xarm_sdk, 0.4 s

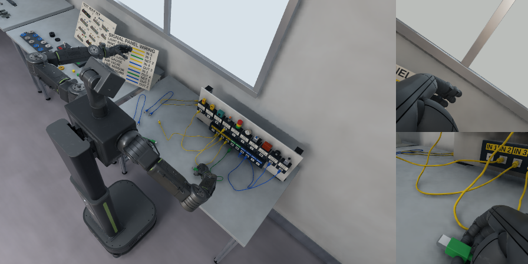R 396 -313 -1, -18 55 -82, 95 32 0, 5, tips 15 25 90, 15 49 91, 6 37 61, -8 34 55, -18 33 50. L 507 402 386, 55 -79 -26, -82 -57 0, 81, tips 13 10 103, 18 -89 104, 3 -90 105, -11 -90 102, -24 -88 86. Base. Camera -277 -697 1390, 51 32 -79, 66 -74 13
right.set_servo_cartesian([396.2, -313.1, -1.5, 179.7, -35.4, 108.7])
right.set_gripper_position(55)
right.move_thumb(14.8, 25.1, 90.4)
right.move_index(15.4, 48.8, 91.4)
right.move_middle(5.6, 36.9, 61.5)
right.move_ring(-8.3, 33.8, 54.7)
right.move_little(-17.9, 32.7, 49.6)
left.set_servo_cartesian([506.8, 402.4, 385.5, 179.6, -75.0, -54.7])
left.set_gripper_position(850)
left.move_thumb(12.6, 10.4, 103.3)
left.move_index(17.7, -89.1, 104.2)
left.move_middle(3.3, -89.6, 105.2)
left.move_ring(-10.5, -90.1, 102.1)
left.move_little(-23.7, -87.9, 85.7)
base.move(0.0, 0.0, 0.0)

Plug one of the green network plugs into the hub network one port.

right.set_servo_cartesian([395.3, -312.4, -3.4, 179.9, -35.8, 108.7])
right.set_gripper_position(0)
right.move_thumb(15.8, 36.1, 86.4)
right.move_index(17.4, 39.4, 85.8)
right.move_middle(5.6, 37.0, 56.9)
right.move_ring(-8.3, 33.8, 51.7)
right.move_little(-16.8, 32.7, 46.6)
left.set_servo_cartesian([507.2, 402.2, 385.5, 179.5, -74.9, -54.7])
base.move(0.1, 0.0, 0.0)
